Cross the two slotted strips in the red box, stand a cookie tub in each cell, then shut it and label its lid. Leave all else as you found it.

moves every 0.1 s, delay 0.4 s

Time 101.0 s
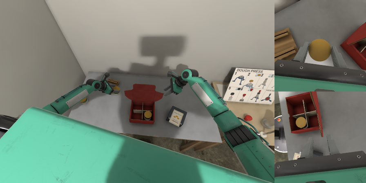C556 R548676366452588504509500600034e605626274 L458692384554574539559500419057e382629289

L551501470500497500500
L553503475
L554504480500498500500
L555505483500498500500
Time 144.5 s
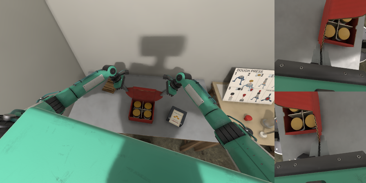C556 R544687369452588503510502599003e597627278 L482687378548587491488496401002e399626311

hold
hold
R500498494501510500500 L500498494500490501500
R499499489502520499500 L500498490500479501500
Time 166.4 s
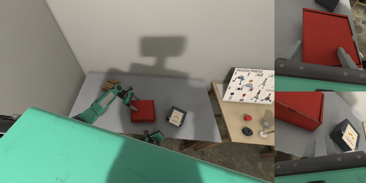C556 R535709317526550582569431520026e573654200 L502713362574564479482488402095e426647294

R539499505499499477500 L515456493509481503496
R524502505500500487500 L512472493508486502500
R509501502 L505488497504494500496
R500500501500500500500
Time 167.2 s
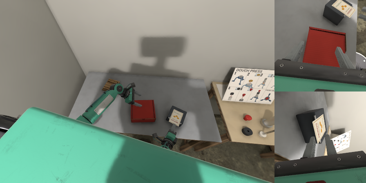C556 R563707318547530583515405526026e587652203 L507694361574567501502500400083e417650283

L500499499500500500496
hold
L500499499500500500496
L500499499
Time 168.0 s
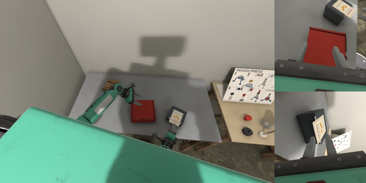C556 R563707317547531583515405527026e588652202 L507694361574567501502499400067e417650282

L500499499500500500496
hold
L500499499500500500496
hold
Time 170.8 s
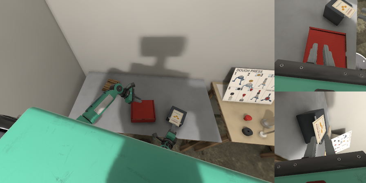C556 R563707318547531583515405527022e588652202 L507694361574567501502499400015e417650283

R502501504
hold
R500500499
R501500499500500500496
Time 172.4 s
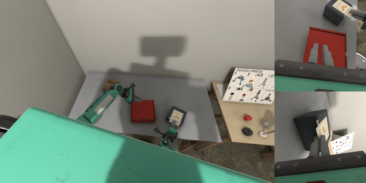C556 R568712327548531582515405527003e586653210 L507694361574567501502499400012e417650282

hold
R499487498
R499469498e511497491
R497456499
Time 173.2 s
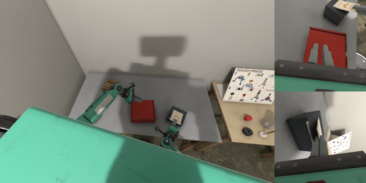C556 R567703327548531582516405527000e588652208 L507694361574567500502499400012e417649282

R441499512500484500500
R441501512500483500500e490503520
R440501511500483500500e490503522
R440500511500483501500
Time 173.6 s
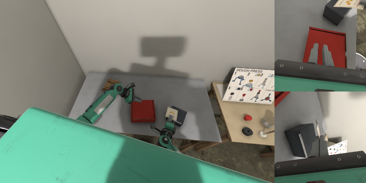C556 R554692330537532587512405529000e589652208 L507694361574567501502499400012e417649283

R443502512500484501500
R453507520500486500500
R466511526500490500500
R482509519500494500500
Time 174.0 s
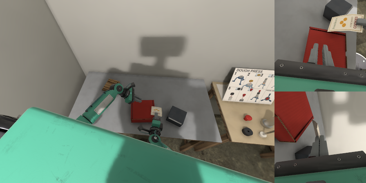C556 R529693335515532594505405531000e583654215 L507694361574567501502499400012e417649282

hold
hold
R501499497
hold
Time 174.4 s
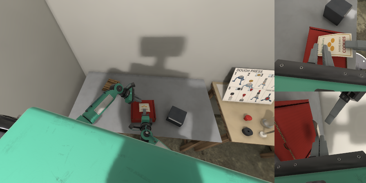C556 R511696344499531595500405531000e576655226 L507694361574567501502499400012e418649282

hold
hold
R500499500
hold
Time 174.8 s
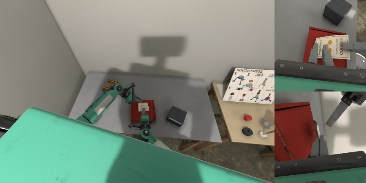C556 R510696345498531595499405531000e575655228 L507694361574567501502499400012e417650282

hold
hold
R502511497 L507510498501500500500
R503521496501501501500 L514522497502499500500
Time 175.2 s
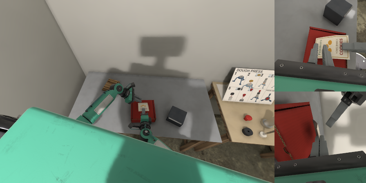C556 R510696345498531595499405531000e575655228 L507694361574567501502499400012e417649282

R502523497 L517528497
R501518498500500500500 L516527499
R500512499 L510523500
R499507499 L504519499
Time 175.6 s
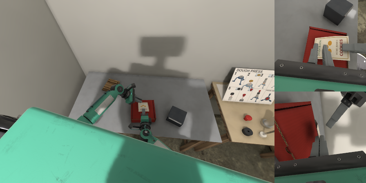C556 R511700345498531595499405531000e575655228 L509697361574567501502500400012e419650282

L500515499
R500500499500500500516 L500510499
L500505499
hold
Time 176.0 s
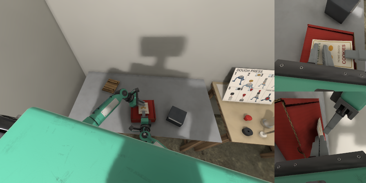C556 R511707344498531595500405531000e573655229 L514708361574567502503501400012e425651282

hold
hold
hold
hold
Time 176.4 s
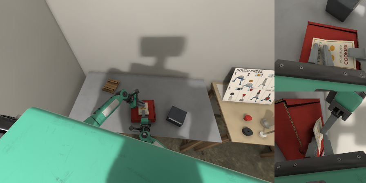C556 R511707345498531595500405531016e572655230 L514711361575566503503501400012e427651283

R500499499
R500498497
R500496489
R501492479e510500486 L500504496
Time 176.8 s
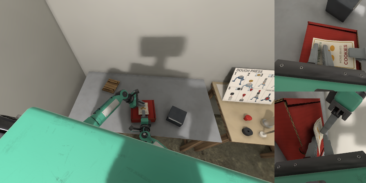C556 R511707345498531595500405531016e573655230 L514711361575566503503501400012e427651283

R501486468 L500505490
R504481463501500500540 L500505483
R518473469501500500540 L499505477
R534465482500500500536 L500506472
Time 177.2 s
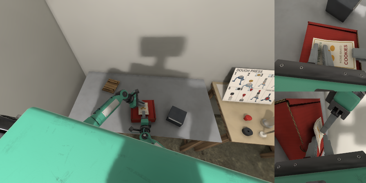C556 R511706342498531595500405531016e573655228 L514711361575566503503501400012e427651283

R543462490 L500506471
R545462491e545485485 L501506471
R545462490e546482486 L500506472
R541464490e542481488 L500506474
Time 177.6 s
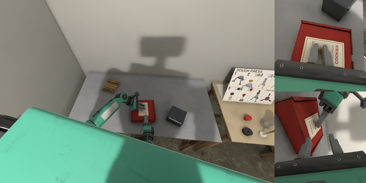C556 R516697329498531595500405531055e581655217 L514711355575566503503501400012e425652279

R525477493 L499506479
L499505484
R500499501
L498505499
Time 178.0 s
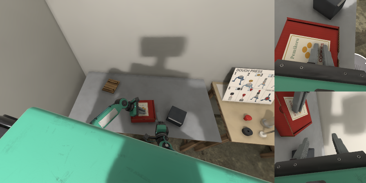C556 R535681325498531595500405531060e599649209 L515711344575566503503501400012e421653271

L498505508
L498504515
L498504521
L498504525
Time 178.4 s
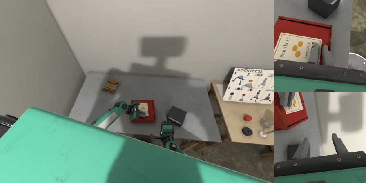C556 R539678324498531595500405531060e606645207 L515711340575566503503501400012e420654266

L498504527
L497503527
L498503525e512497521
L498503523e513497519
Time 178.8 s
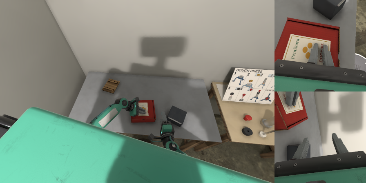C556 R539678324498531595500405531060e606645207 L515711347575566503503501400012e421653272

L499503518e510497517
L498503514e507497514
L498504508
L498504504499500501500
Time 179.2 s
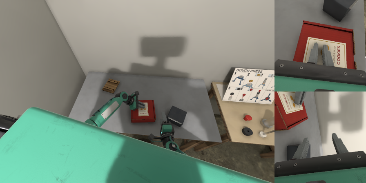C556 R539678324498531595500405531060e606645207 L514711359575566503503501400012e425652281

L499504500
hold
L499504497
hold
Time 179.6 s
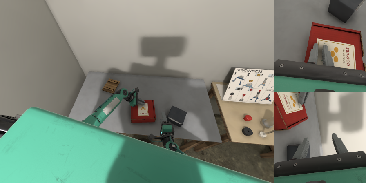C556 R539678324498531595500405531060e606645207 L514711365575566503503501400012e428651286

hold
hold
L494484495500500501540
L488465491500500501540
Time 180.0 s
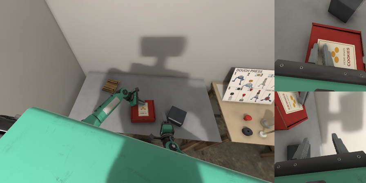C556 R539678324498531595500405531060e606645207 L514711365575566502502501400012e428651286

L481454488500500501540
L474456485500500500523
L471457485
L471458485
L472458485e471493490
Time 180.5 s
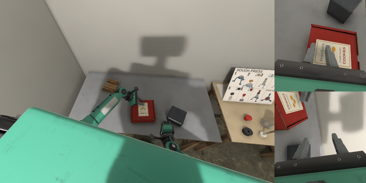C556 R539678323498531595500405531060e606645206 L512704363574567503503501400037e423650284

L473461486e473492490
L483475490
hold
hold
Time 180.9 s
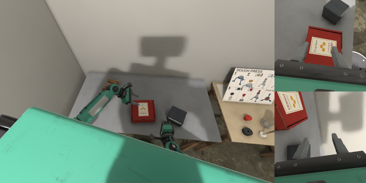C556 R539678323498531595500405531060e606645207 L501686357574567503503501400060e409648279

hold
hold
hold
hold
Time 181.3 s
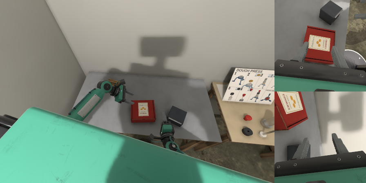C556 R539678324498531595500405531060e606645207 L494675353574567502502501400060e402646276

hold
L500499499
L500499499500500501500
hold
L500499499500500500500
hold
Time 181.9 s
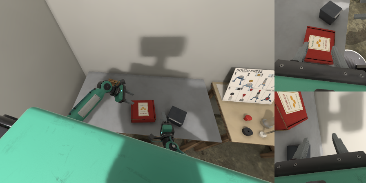C556 R539678324498531595500405531060e606645207 L494675353574567502502501400060e402646276

hold
hold
hold
hold
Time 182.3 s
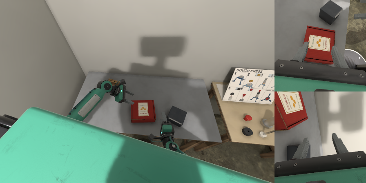C556 R539678324498531595500405531060e606645207 L494675353574567502502501400060e401646276

hold
hold
hold
hold
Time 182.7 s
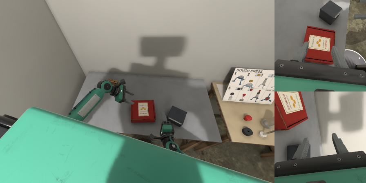C556 R539678324498531595500405531060e606645207 L494675353574567502502501400060e401646276

done
